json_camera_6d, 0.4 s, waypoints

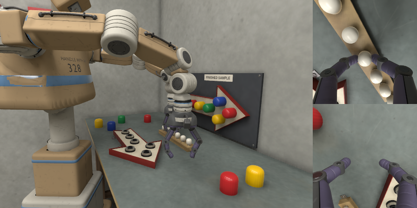R 85 167 640, 0 99 16, -100 0 1, 54, tips 0 -35 146, 0 35 147. L 88 146 1017, 0 99 16, 100 0 -2, 21, tips 0 19 146, 0 -18 146. Base. Camera 351, 0 -99 -16
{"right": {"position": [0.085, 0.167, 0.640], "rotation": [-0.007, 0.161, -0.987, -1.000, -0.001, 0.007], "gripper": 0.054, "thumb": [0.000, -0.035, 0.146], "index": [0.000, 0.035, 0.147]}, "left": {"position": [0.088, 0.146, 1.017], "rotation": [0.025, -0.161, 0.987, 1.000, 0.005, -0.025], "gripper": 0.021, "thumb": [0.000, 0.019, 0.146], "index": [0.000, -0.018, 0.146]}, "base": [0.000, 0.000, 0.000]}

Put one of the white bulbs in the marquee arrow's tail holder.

{"right": {"position": [0.085, 0.167, 0.640], "rotation": [-0.007, 0.161, -0.987, -1.000, -0.001, 0.007], "gripper": 0.054, "thumb": [0.000, -0.035, 0.146], "index": [0.000, 0.035, 0.147]}, "left": {"position": [0.087, 0.126, 1.014], "rotation": [-0.001, -0.161, 0.987, 1.000, 0.000, 0.001], "gripper": 0.006, "thumb": [0.000, 0.009, 0.143], "index": [0.000, -0.003, 0.140]}, "base": [0.000, 0.000, 0.000]}
